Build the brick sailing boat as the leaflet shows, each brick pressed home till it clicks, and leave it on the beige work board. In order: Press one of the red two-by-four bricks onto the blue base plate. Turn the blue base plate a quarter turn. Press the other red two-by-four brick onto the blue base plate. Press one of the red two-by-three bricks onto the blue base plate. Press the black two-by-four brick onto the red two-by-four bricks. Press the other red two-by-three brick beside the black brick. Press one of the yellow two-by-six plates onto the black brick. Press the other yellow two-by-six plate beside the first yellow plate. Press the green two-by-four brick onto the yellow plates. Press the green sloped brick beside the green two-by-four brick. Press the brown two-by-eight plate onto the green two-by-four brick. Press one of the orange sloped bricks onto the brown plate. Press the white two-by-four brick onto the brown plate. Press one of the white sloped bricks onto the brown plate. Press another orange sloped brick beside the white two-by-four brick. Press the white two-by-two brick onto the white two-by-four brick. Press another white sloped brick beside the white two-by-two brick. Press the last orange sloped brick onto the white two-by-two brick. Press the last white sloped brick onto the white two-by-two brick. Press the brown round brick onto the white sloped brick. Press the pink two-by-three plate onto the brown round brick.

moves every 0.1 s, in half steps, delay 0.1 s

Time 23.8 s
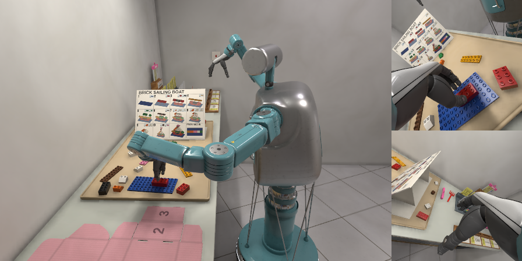C523 R532577635500600500411500545096t515488623i521606624m504606625e594580655 L457642461500600500483500401020t515470625i521436625m504436625e514598411

Lt501484495i499510497m500505498
Lt500498500i500503500m500503500
Lt501492498i500506499m500504500
Lt502483492i500512495m500507497
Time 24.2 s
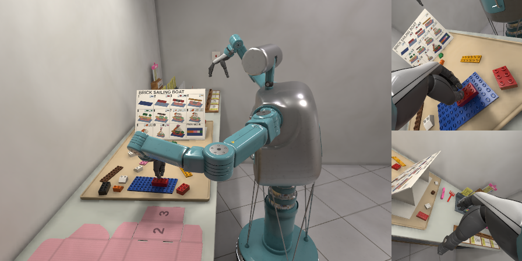C523 R532577635500600500411500545096t515488623i521606624m504606625e594580655 L457642461500600500483500401004t516461623i521443624m504441625e514598411

Lt500503501i500498501m500499500
Lt500494498i499504499m500503499
L500506500t499509503i500496502m500498502
L500514500t500501501i500501500
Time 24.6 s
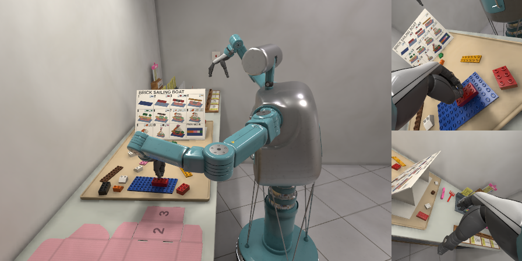C523 R532577635500600500411500545096t515488623i521606624m504606625e594580655 L457642461500600500483500401000t516457622i521446624m504444624e514598410

L502528499t501497499i500503499m500501500
L503536498t500503502i500498501m500499501
L505536496t500505502
L504542495t500506503
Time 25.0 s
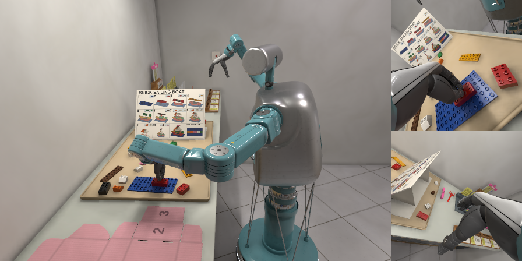C523 R532576635499600500411500545096t515488623i521606624m504606625e594580655 L458645461499600501484501401000t515458623i521446624m504444624e515599410

L504544495t500508502i501495502m500498501
L504540495t501512502i501491502m500494501
L500522497t501516502i501487502m500491501
L499500498t501518503i501485502m500490501
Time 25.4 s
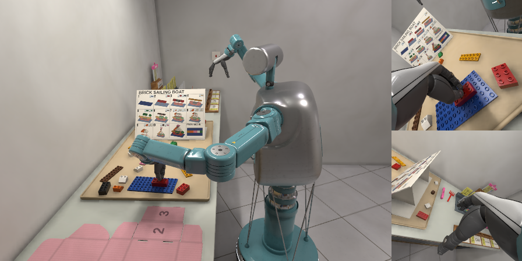C523 R532577635500600500411500545096t515488623i521606624m504606625e594580655 L458645461499600501484500401002t515460622i521445624m504442624e515599410

L499478498t501518504i501484503m500491502e494488502
L498464501t500504501m500496501
L500470500t500495499i500502500m500502500
L500488500i499506499
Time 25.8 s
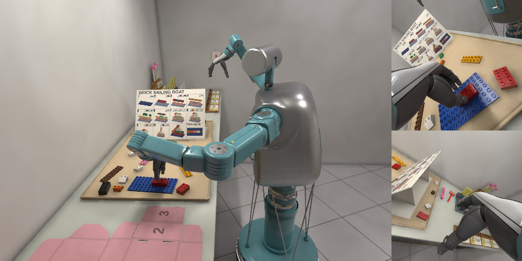C523 R532577635500600500411500545096t515488623i521606624m504606625e593580655 L457640461500600500483500401027t516474625i522431626m504434626e514597410

Li499507499m500503500
Lt499498500m500502500
Lt499503500i500497500m500497500
Lt500509500i500490500m500491500
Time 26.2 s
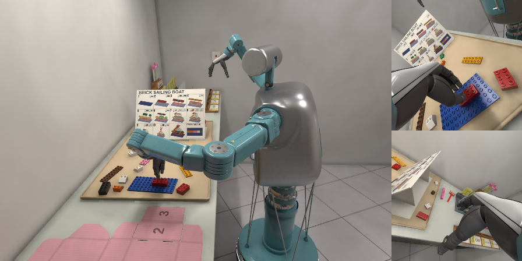C523 R532577635500600500411500545096t515488623i521606624m504606625e593580655 L457639461500600500483500401018t515470625i521437625m504437626e514597411

Lt500513500i500487500m500487500
Lt500510500
hold
hold
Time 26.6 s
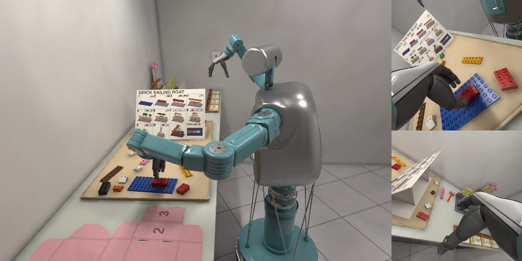C523 R532577635500600500411500545096t515488623i521606624m504606625e593580655 L457639461500600500483500401043t515482624i521424626m504424626e514597411

hold
hold
L500504500
L500518500
L502532499500498500500
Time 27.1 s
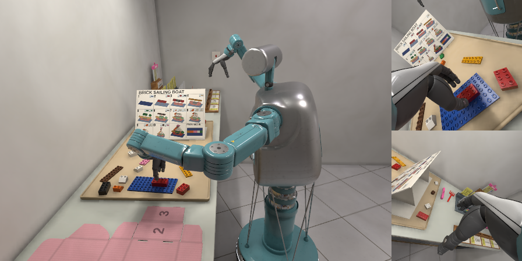C523 R532577635500600500411500545096t515488623i521606624m504606625e593580655 L457641461500600500483500401044t515482624i521424626m504424626e514598410

L502536499
L502530499
L501524502
L501518502
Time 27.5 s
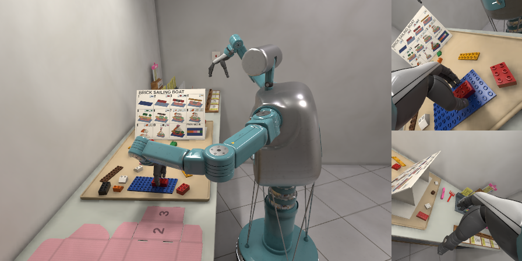C523 R532577635500600500411500545096t515488623i521606624m504606625e593580655 L458648461500600500484500401044t515482624i521424626m504424626e515599410

hold
hold
L500500500
Lt500493500i500505500m500506500
hold
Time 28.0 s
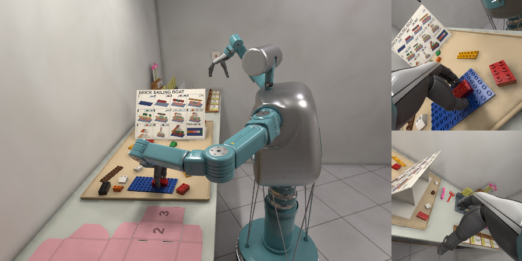C523 R532577635500600500411500545096t515488623i521606624m504606625e593580655 L458649461500600500484500401042t515481625i521425626m504425626e515599410

Li500505500m500506500
Lt500495500i500506500m500506500
Lt500496500i500506500m500506500
Lt500499500i500506500m500501500
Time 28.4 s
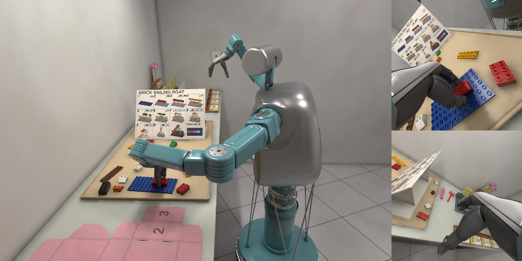C523 R532577635500600500411500545096t515488623i521606624m504606625e593580655 L458649461500600500484500401029t515475625i521431626m504431626e515599410

Lt501494499i500503499m500502499
Lt501484495i500508497m500505497
Lt502474492i500514495m500509497
Lt502474491i499516495m500509497
Li499517495m500510497
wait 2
L500492500
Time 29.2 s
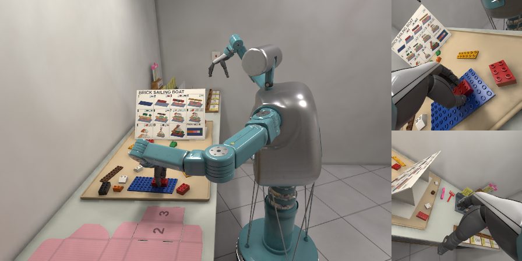C523 R532577635500600500411500545096t515488623i521606624m504606625e593580655 L458649461500600500484500401026t515473624i521433625m504432625e515600410

L500482500
L500472500500496500500
L500466503500488500500
L499468511500478500500
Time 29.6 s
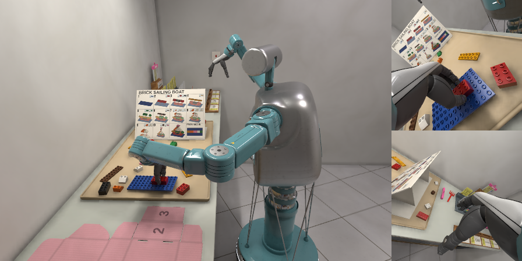C523 R532577635500600500411500545096t515488623i521606624m504606625e593580655 L458645461500600500486500401026t515473624i521433625m504432626e516598409

L497474520500468500500
L498482527502464499500
L498488530502464499500
L498492530500464500500
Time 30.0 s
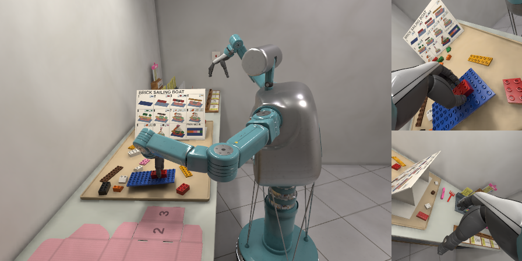C523 R532577635500600500411500545096t515488623i521606624m504606625e593580655 L457640466500600500510500400026t515473624i521433625m503432626e518597407

L497494532500462500500
L497496532500462500500
L497496532501464502500
L497498532501464502500
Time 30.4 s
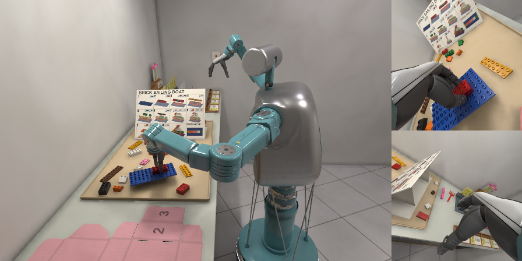C523 R532577635500600500411500545096t515488623i521606624m504606625e593580655 L457639473500600500537500407026t515473624i521433625m503432626e519597406

L497500532500464500500e497492502
L497500532500462500500
L497498532500462500500
L498500534502464499500
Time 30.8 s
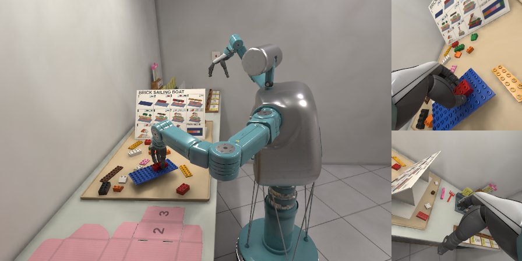C523 R532576635500600500411500545096t515488623i521606624m504606625e594580655 L456638480500600500561500421026t515473624i521433625m503432626e518596408

L496500534502464499500
L497500532500462500500
L497500532500462500500
L498500534500464500500
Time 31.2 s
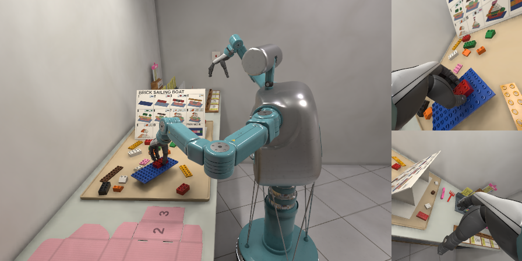C523 R532577635500600500411500545096t515488623i521606624m504606625e594580655 L455639487500600500580500440026t515473624i521433625m503432626e513596412

L497500532500464500500
L497500532500462500500
L497500532500462500500
L496500534501464502500e465496542
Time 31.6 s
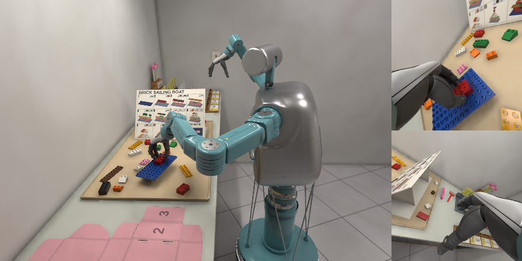C523 R532577635500600500411500545096t515488623i521606624m504606625e594580655 L455639494500600500593500464026t515473624i521433625m503432626e506597419

L496500534501464502500
L497500532500468500500
L499502528500474500500
L499500518500486500500
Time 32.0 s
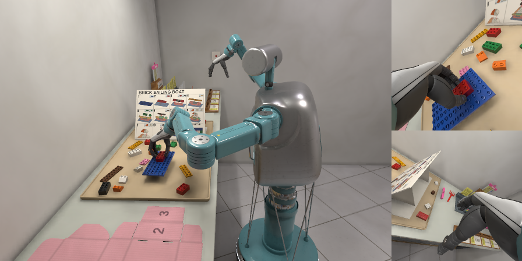C523 R532577635500600500411500545096t515488623i521606624m504606625e594580655 L454639501499600500599501489026t515473624i521433625m503432626e499597428

hold
L500500500
hold
hold
hold
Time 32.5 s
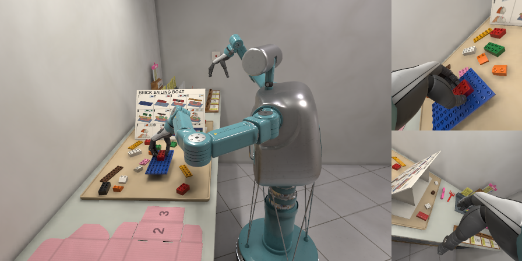C523 R532577635500600500411500545096t515488623i521606624m504606625e594580655 L454639503499600500600501492026t515473624i521433625m503432626e498597429

L500518500
L500536500499500498500
L500540500
L500532500
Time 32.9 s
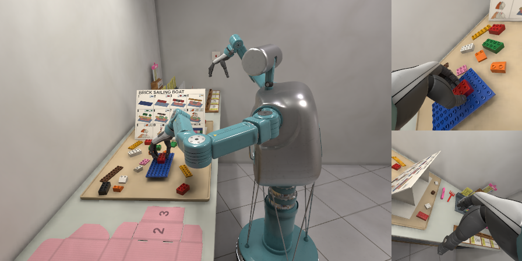C523 R532577635500600500411500545096t515488623i521606624m504606625e594580655 L454645503500600500600500492026t515473624i521433625m503432626e499599430

L500524500
L500516500
L500510500
Lt501481494i500513496m501508497
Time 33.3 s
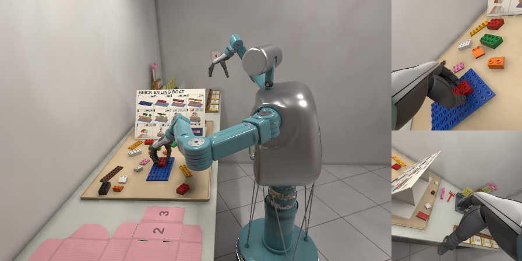C523 R532577635500600500411500545096t515488623i521606624m504606625e594580655 L454649503500600500600500492026t515473624i521433625m503432626e499601430

L500502500t500493499i500504499m500503499
Lt500501500i500499500m500499500
Lt500501500i500498500m500498500
Lt500501500i500498500m500498500
Lt500502500i500498500m500497500
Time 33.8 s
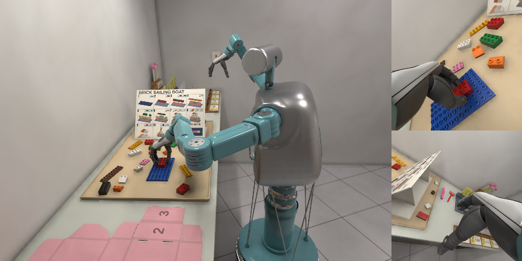C523 R532577635500600500411500545096t515488623i521606624m504606625e594580655 L454649503500600500600500492030t515476624i521430625m504430626e499601430

Lt500505500i500495500m500495500
Lt500506500
Lt500504500i500497500
hold
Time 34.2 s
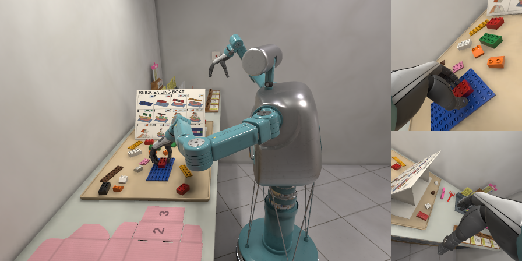C523 R532577635500600500411500545096t515488623i521606624m504606625e594580655 L454649503500600500600500492040t515481624i521426625m504425626e499601430

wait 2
L500496500
L500484500
L500468500
L500456500e499476498
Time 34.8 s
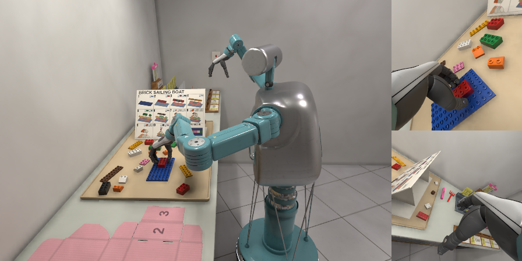C523 R532577635500600500411500545096t515488623i521606624m504606625e594580655 L454647503500600500600500492040t515481624i521426625m504425626e499600430

L502452499
L502468499
L500490500
hold
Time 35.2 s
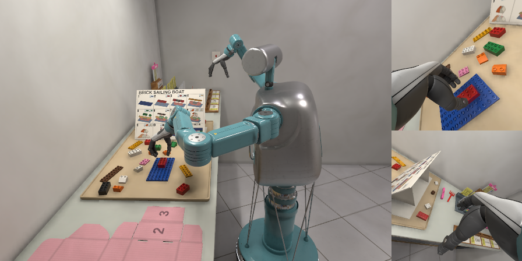C523 R532577635500600500411500545096t515488623i521606624m504606625e594580655 L454639502500600500600500492040t515481624i521426625m504425626e498597430

hold
R493516498t500502501i500498501m500497500 L507490490
R485534497500498500500t500508501i500492501m500492500e517508502 L515478476
R476556495500496500500t500511501i500489501m500488500e521514504 L524464462500502500500
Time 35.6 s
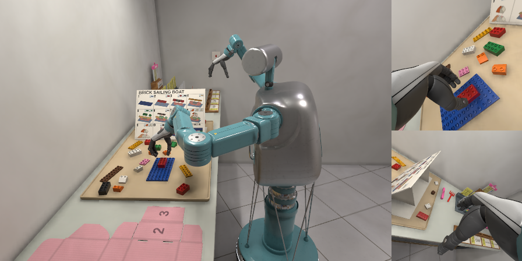C523 R531579635500600500411500545096t515489623i521604625m504605625e595581656 L455637501500600500600500492040t515481624i521426625m504425626e500596427

R470570493500494500500t500512500i500487500m500488500e516522505 L532454453500504500500
R461582492500492500500t500512500i500489500m500488500 L537446444500506500500
R458588492500492500500t500512500i500489500m500488500 L540442437500508500500
R460592491500492500500t500514500i500488500m500488500 L541440435500508500500
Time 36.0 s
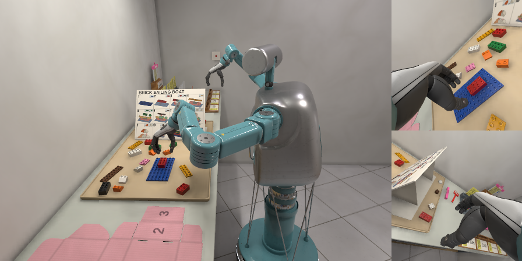C523 R523595633500600500409500541070t515504624i521589625m504590625e597587657 L462627490500600500599500489041t515481624i521426625m504425626e509592416

R460592491500490500500t500512500i500489500m500488500 L541438435499506498500
R458590492498490501500t500510500i500495500m500497500 L541438435499506498500
R457592490500492503500t500499500m500499500 L540442437500506500500
R457592490501492502500t500499500i500499500m500499500 L534450446500506500500
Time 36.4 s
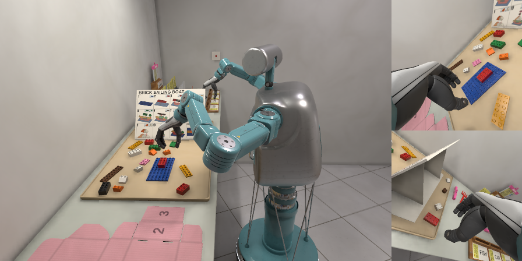C523 R514615632500600499406500535046t515517624i521578626m504579625e597593657 L471614476499600500599501484041t515481624i521426625m504425626e521589405

R458588492500492500500t501513498i500489498m500493499 L527462459499504498500
R464580492500492500500t500501500i500498500m500498500 L514478479
R470566493501494502500t500508499i500495499m500497499 L504494492
R476548495501496502500t499494501i500505501m500501501
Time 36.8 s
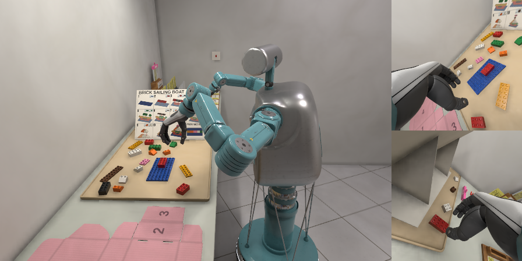C523 R506633630500600500404500529037t516522624i521573625m504576625e593600656 L476607469500600500598500481041t515481624i521426625m504425626e526589402

R485534497500496500500m500501500
R492518499
Rt500498500
hold
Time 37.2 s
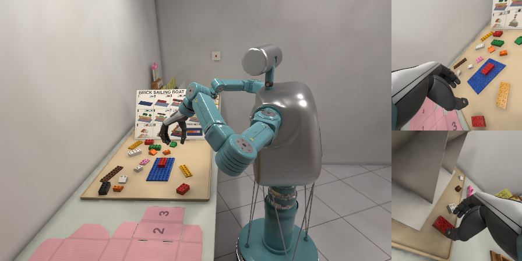C523 R503639629500600500404500527044t515518625i521576626m504577625e591601656 L476607469500600500598500482041t515481624i521426625m504425626e526589402

hold
R501520502
R501540502498500501500
R500544500
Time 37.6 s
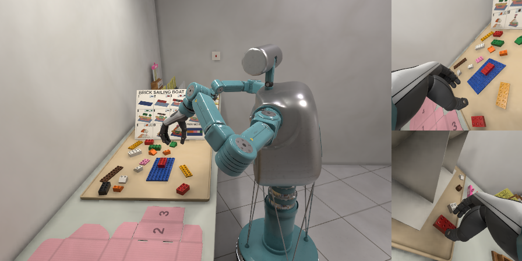C523 R503643629500600500404500527044t515517624i521576626m504577625e592603656 L476607469500600500598500482041t515481624i521426625m504425626e526589402

R500538500t500503500i500497500m500498500
R502528499t500505500i500494500m500495500
R500520500t500505500
Rt500505500i500494500m500495500
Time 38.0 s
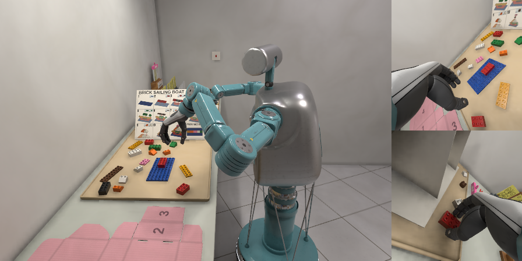C523 R503650629500600500404500527036t515521624i521571626m504573625e593605656 L476607469500600500598500482041t515481624i521426625m504425626e526589402

Rt500504500i500494500m500495500
R500500500t500504500i500494500
Rt500501500i500497500m500495500
Rt500499500i500500499m500495500
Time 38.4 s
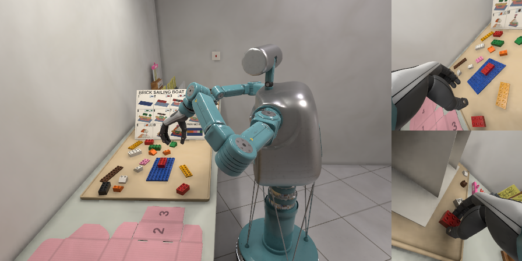C523 R503650629500600500404500527029t515523625i521567626m504568625e593605656 L476607469500600500598500482041t515481624i521426625m504425626e526589402

Rt500504499i500496499m500500499
Rt501510498i500493498m500500499
R500496500t501516497i500490498m500498499
R500474500t502516496i499489497m500496499
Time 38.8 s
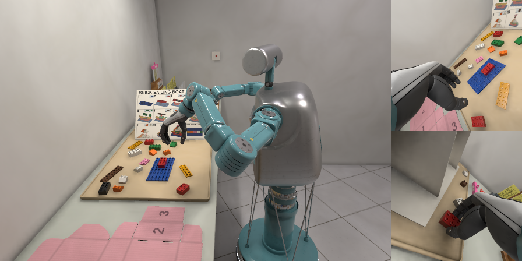C523 R503650629500600500404500527028t515525624i521566625m504568625e593605656 L476607469500600500598500482041t515481624i521426625m504425626e526589402

R500446500
R500418500500502500500e492468503
R500400500
R500390500500502500500
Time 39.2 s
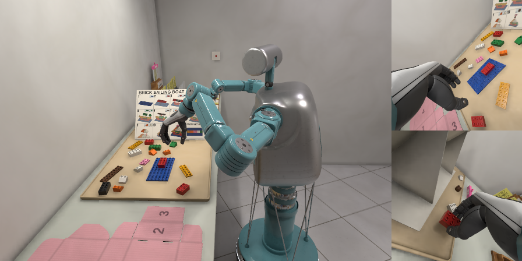C523 R503634629499600500404500528027t515525624i521566625m504568625e591599656 L476607469500600500598500482041t515481624i521426625m504425626e526589402

R502388499
R500388500500502500500
R500388500
R500388500502502499500
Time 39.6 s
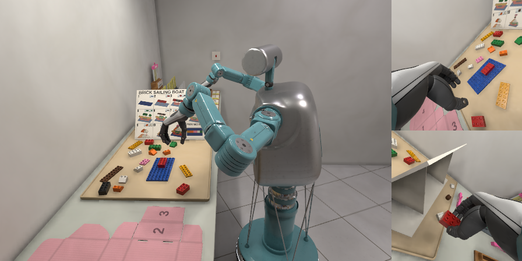C523 R503609629499600499404499529027t515525624i521566625m504568625e585592655 L476607469500600500598500482041t515481624i521426625m504425626e526589402

R500388500502502499500e463446485
R499386498500502500500
R496388495500502500500
R487396480500502500500 L500500500
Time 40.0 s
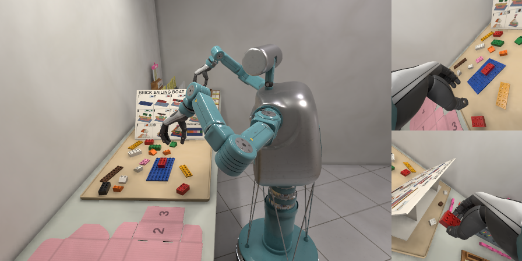C523 R503585629500600500405500530027t515525624i521566625m504568625e577580651 L476607469500600500598500482041t515481624i521426625m504425626e526589402

R474404462500502500500e453426458
R459426441e455422451
R449448423501504502500e449432443
R439468414e442450438
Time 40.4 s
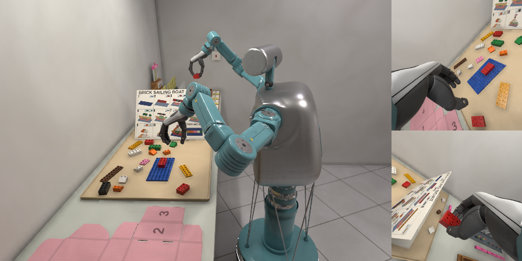C523 R495568617500600500405500532027t515525624i521566625m504568625e566565641 L476607469500600500598500482041t515481624i521426625m504425626e526589402

R436480410e439462434
R435484409e439472428
R435484409e439472418
R436488408e446474413
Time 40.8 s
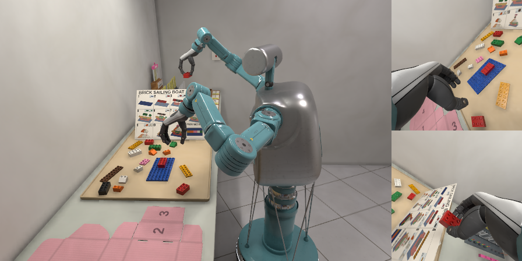C523 R481564597500600500405500533027t515525624i521566625m504568625e552558625 L476607469500600500598500482041t515481624i521426625m504425626e526589402

R438494406e452480411
R442510408e457488415
R446530410t501514496i500489497
R456554420
